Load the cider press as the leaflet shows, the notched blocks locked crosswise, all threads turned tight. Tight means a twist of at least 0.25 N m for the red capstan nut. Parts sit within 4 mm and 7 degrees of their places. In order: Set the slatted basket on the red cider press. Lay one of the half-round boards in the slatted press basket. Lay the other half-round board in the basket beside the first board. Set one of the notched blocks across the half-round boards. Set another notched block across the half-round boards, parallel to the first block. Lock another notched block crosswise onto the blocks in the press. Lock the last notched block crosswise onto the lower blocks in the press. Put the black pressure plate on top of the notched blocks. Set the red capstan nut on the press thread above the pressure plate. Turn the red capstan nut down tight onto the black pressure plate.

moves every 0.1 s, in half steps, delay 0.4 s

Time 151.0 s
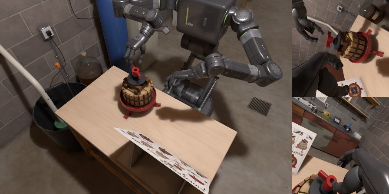C551 R484652426484592465430464438046t515516624i524577625m506577626r490540566l478540559e462629519 L531673397464587465582512444051t515486624i524420625m506420625r490460566l478461560e638659409

R500498502
hold
Rt516506500i500511500m500504501r500500501
Rt542528493i502533495m500518502r499500517l500499506
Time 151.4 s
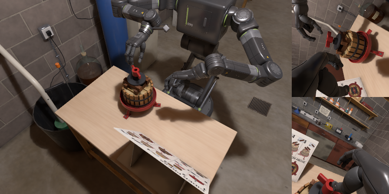C551 R484651426483588457437456436046t515516624i524577625m506577626r490540566l479540559e459632525 L531673397464587466582512444051t515486624i524420625m506420625r490460566l478461560e638659409

Rt552550477i502554481m500550495r496526548l496507529
Rt535564461i502548477m499565479r492578546l487540544
Rt503561456i500527483m498547481r493597515l480577522
Rt487540470i500510491m498525482r496576483l484569500
Rt490517487i500506493m499506495r500524488l495538487
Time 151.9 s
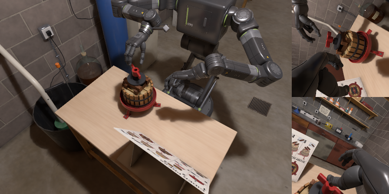C551 R484651426483589457436457436049t545531623i525600624m506590628r490539577l479539563e459632525 L531673397464587465582512444051t515486624i524420625m506420625r490460566l478461560e638659409

Rt495502500i497495505m500495504r501504497l500513490
Rt496486510i491465523m499459519r501480511l501498501
Rt487472514i491430528m500412504r504431510l507462513
Rt476459507i496419514m502408466r506408476l515427496
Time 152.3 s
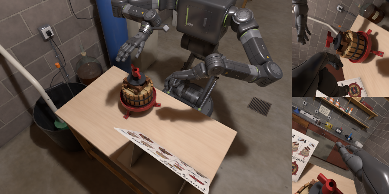C551 R484651426483589457436457436029t562600576i526638602m504649607r482638604l460613595e459632525 L531673397464587465582512444051t515486624i524420625m506420625r490460566l478461560e638659409

Rt467457495i499447502m503442450r506430451l515431467
Rt476470492m502482464r503473454l504462458
Rt488485496l505492474
Rt496496498r500500494l504501491
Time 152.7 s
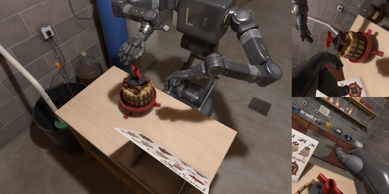C551 R484651426483589457436457436000t551582588i517590628m503580621r485588619l465593603e459632525 L531673397464587465582512444051t515486624i524420625m506420625r490460566l478461560e638659409

R498500502t498498498i501495498r500500498
R488506502l501500498
R474514503i500497499
R458526505i500497499
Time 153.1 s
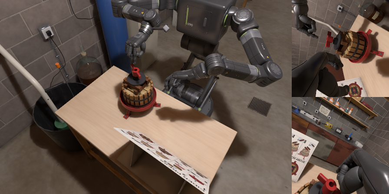C551 R484651426483589457436457436000t523546582i517553626m506544575r490540568l476538562e459632525 L531673397464587465582512444051t515486624i524420625m506420625r490460566l478461560e638659409

R450538509
R462546517i500499500
R479550524
R495542522i500501501
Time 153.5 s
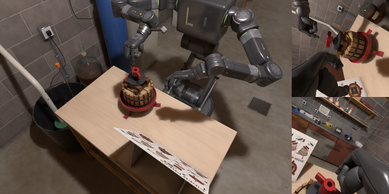C551 R480653426483589457436457436000t521545580i517548624m506544575r490540566l478539560e459633527 L531673397464587466582512444051t515486624i524420625m506420625r490460566l478461560e638659409

R504532520i500501500
R515516526
R529504535
R555502533
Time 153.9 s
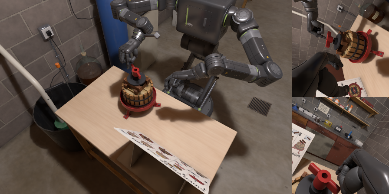C551 R474663429483589457436457436000t521544580i517547624m506544575r490540566l478539560e457638533 L530673397464587466582512444051t515486624i524420625m506420625r490460566l478461560e638659409

R578500520e509500464
R582498484i499502501e520498430
R569498450e528498415
R534500423500500500500e530500421
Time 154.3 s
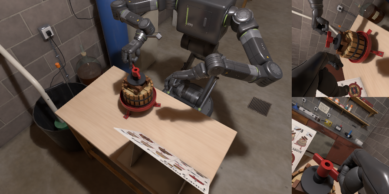C551 R477666435483589457436457436000t521544580i518547624m506544575r490540566l478539560e456641537 L530673397464587466582512444051t515486624i524420625m506420625r490460566l478461560e638659409

R494500416e521500448
R450498435e506500484
R423496466i499503501e492498518
R416498512e477500553
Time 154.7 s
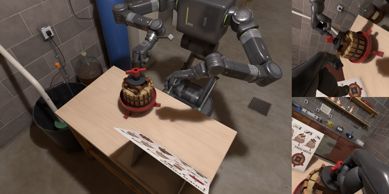C551 R492666430483589457437457436000t521544580i517547624m506544575r490540566l478539560e460641525 L531673397464587465582512444051t515486624i524420625m506420625r490460566l478461560e638659409

R425498548i499504501e470500575
R458500579e472502583
R498500588e478502573
R544498573e491502534
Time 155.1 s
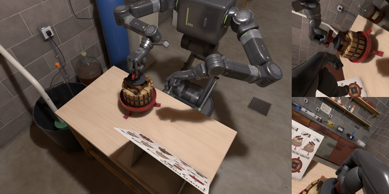C551 R482666418483589457436457436000t521544580i517547624m506544575r490540566l478539560e462641520 L531674397464587466582512444051t515486624i524420625m506420625r490460566l478461560e638659409

R573500546e502504492
R586500504i500503501e515504446
R579500464e526502417
R550500431i500502500e530500415
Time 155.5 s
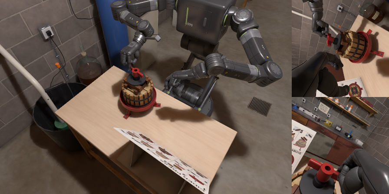C551 R476667433483588456436456437000t521544580i517548625m506544575r490540566l478539560e457641535 L530673397464587465582512444051t515486624i524420625m506420625r490460566l478461560e638659409

R512498416i500499500e528500433
R468498425e515498466
R433498450e498502504
R414498494e481500542
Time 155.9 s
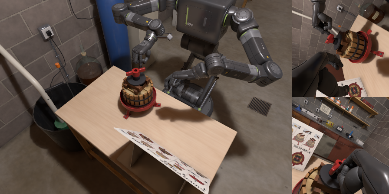C551 R491667431483588457436456436000t521544580i517550625m506544575r490540566l478539560e459642527 L530673397464587465582512444051t515486624i524420625m506420625r490460566l478461560e638659409

R417498532e472498567
R446500569
R482498586
R526500583
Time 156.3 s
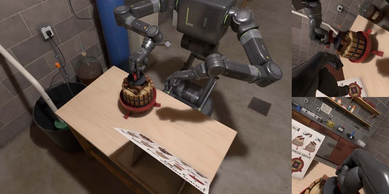C551 R484667418483589457437457436000t521544580i517547624m506544575r490540566l478539560e462642519 L531673397464587466582512444051t515486624i524420625m506420625r490460566l478461560e638659409

R561500561e496500514
R582500520i500499500e509500464
R585500480e522500427
R563498442i500498499e530502413
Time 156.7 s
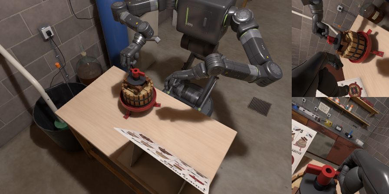C551 R475667431483588457436456436000t521544580i517550625m506544575r490540566l478539560e457642533 L530673397464587466582512444051t515486624i524420625m506420625r490460566l478461560e638659409

R532498421i500497499e530500421
R486498420e519500452
R448498437e506498486
R421498476e489498526
